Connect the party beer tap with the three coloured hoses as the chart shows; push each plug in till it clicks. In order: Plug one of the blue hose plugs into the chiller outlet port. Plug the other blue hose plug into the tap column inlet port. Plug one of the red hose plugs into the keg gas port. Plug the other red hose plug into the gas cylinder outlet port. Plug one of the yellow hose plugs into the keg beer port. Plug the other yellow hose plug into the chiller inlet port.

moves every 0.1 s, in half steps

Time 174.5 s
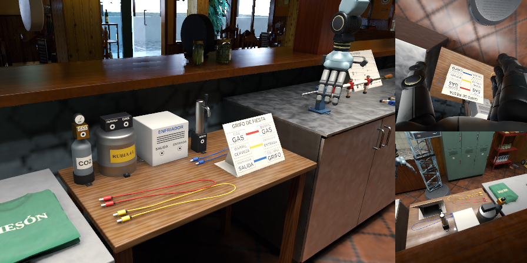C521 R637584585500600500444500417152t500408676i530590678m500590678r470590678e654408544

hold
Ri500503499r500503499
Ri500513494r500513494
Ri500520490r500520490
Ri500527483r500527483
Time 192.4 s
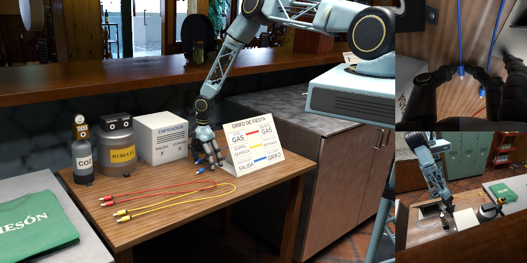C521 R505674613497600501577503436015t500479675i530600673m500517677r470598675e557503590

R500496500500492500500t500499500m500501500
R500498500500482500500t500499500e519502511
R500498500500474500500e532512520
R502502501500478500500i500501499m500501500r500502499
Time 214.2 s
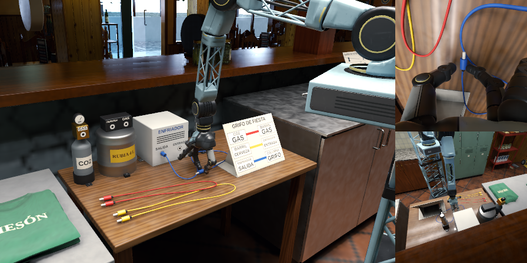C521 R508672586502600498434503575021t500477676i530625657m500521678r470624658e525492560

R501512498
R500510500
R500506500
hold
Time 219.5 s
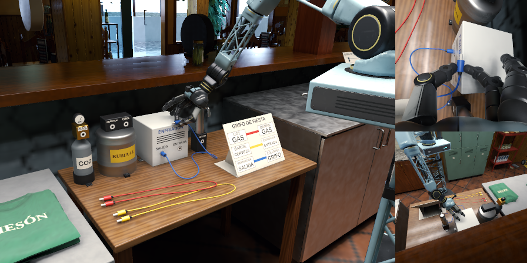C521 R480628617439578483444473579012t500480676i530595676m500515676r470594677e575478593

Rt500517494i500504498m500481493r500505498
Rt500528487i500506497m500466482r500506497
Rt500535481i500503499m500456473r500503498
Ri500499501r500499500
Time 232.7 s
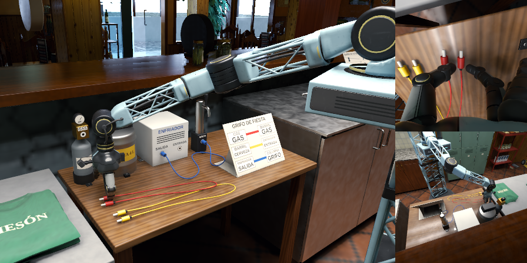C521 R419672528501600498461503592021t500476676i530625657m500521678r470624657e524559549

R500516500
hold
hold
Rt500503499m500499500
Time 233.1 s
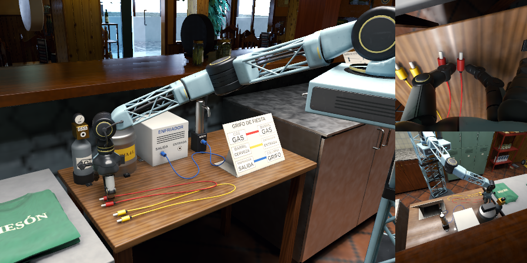C521 R419674528501600498461502592021t500476676i530625657m500520678r470624657e524560548

Rt500506500m500495500
hold
R500502500t500505500
Rt500502499i500499501m500497499
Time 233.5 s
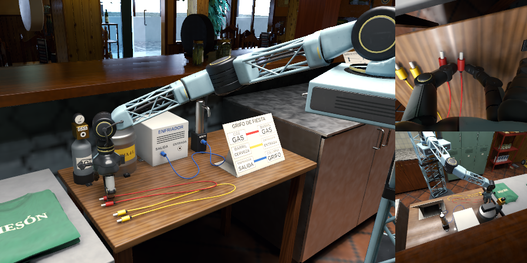C521 R419674528501600498461502592014t500480676i530625657m500518678r470624657e524560548

Rt500504498i500495504m500493497r500496503
Rt500507496i500493506m500489495r500493506
Rt500507497i500492506m500490496r500492506
Rt500508497i500492506m500490496r500492506
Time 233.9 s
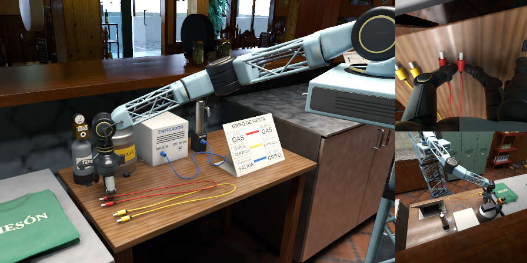C521 R419674528501600498461503592012t500481675i530618662m500516677r470618662e524560548

Ri500492506r500492506
Ri500492505r500492505
Ri500492505r500492505
Ri500492505r500492505
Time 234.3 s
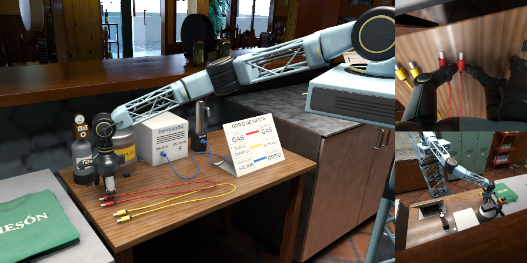C521 R419674528501600498461503592012t500481675i530608669m500516677r470608669e524560548

R500498500i500492505r500492505
R502480497i500492505r500492505
R505454496t500507498i500492504r500493503
R507426492499512502500e513466542
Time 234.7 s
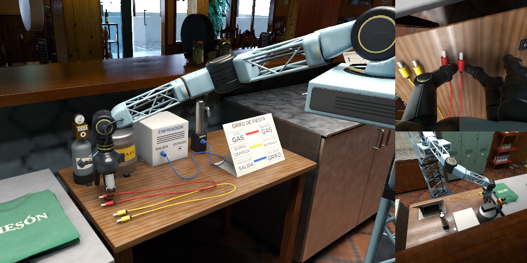C521 R419670528501600498461502592012t500481675i530599675m500516677r470599675e524558551

R509412491497524501500e516462545
R509402491498534499500i500498501r500498501e515456543
R508400493497538498500
R511402504497540498500
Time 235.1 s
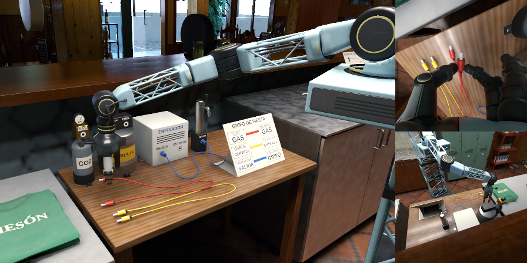C521 R421651526499600497482503598012t500481676i530595676m500516677r470595676e528549560

R516406520497540498500
R521414544497540498500
R523424561496538500500
R526434572496538500500e544474552
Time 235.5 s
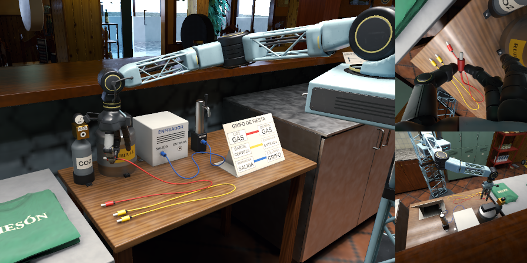C521 R425633533498600496510504599012t500481676i530595676m500516677r470595676e535539570

R526438576497540498500e543474547
R525440578497540498500e540472543
R525440578498540499500e541470541
R528442577498538499500e542472539
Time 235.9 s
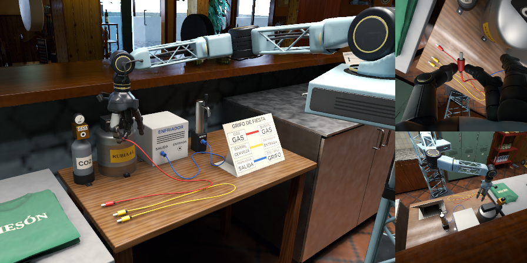C521 R431620549497600495538506592012t500481676i530595676m500516677r470595676e544533580

R527440579498538499500e546472537
R527440579497538498500e545472534
R527442579497540498500e538472530
R524444580498540499500e539470529
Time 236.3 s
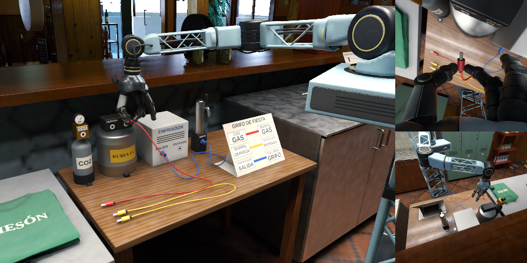C521 R436608566496600494562508578012t500481676i530595676m500516677r470595676e554528588

R519448581498538499500e533474523
R502466586498534499500
R483490591498530499500
R462516589500518500500
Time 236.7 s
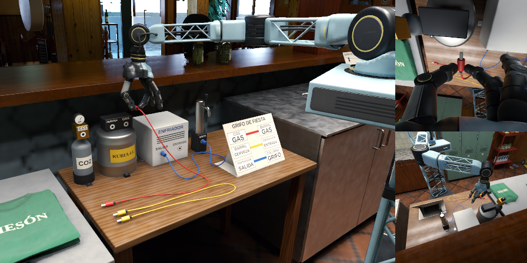C521 R437601584495600493580508560012t500481676i530595676m500516677r470595676e557524590

R452532578
R454536562
R466530545
R482530524
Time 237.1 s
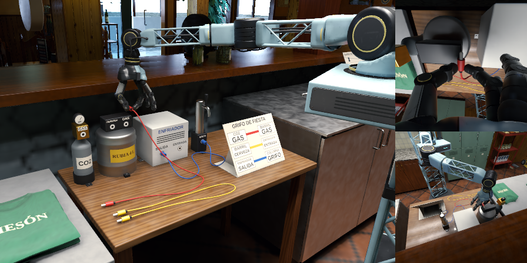C521 R429607597495600493582508557012t500481676i530595676m500516677r470595676e547527583

R493532508505502503500
R498524499512502511500
R501510498520504522500e563504544
R504510497524506527500e574508548
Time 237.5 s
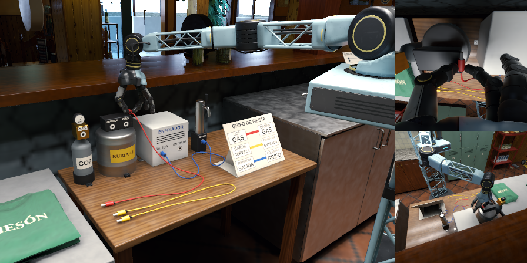C521 R428611599487599501582510556012t500482675i530595676m500517677r470595676e551529586

R504510497523506529500e570506543
R500512496523504529500
R500514496524504527500
R501514494524506527500
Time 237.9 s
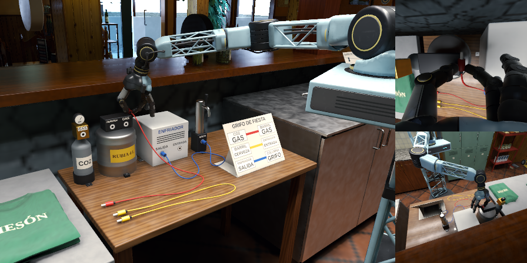C521 R428611599469593518582517555012t500482675i530595676m500518677r470595676e564528593

R501516494524506527500
R499516493524506527500
R499516493522504526500
R497514494514502517500
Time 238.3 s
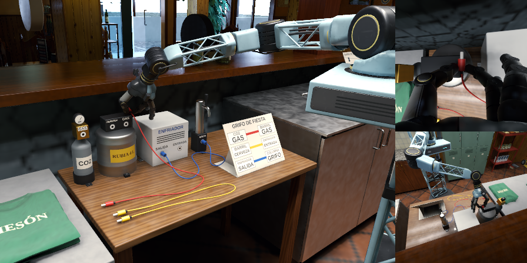C521 R428612598453581535580523555012t500483675i530595676m500518677r470595676e572530597

hold
R496512495502500501500
hold
hold
